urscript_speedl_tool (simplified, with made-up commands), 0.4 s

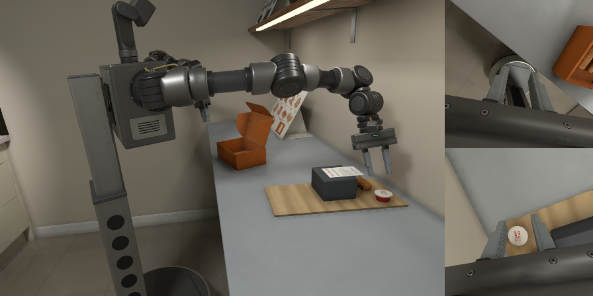R 444 363 767, 10 93 -36, -98 16 14, 37. L -115 328 1510, 15 97 -16, 53 -22 -82, 32. Base. Camera 490, -2 31 95, 100 8 0

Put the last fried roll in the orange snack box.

right: speedl(in_tool([-0.004, -0.001, 0.000, 0.00, 0.00, 0.00]), a=5)
right: rq_move(168)
left: speedl(in_tool([-0.001, -0.003, -0.001, 0.00, 0.00, 0.00]), a=5)
left: rq_move(180)
set_base([0.000, 0.000, 0.202])
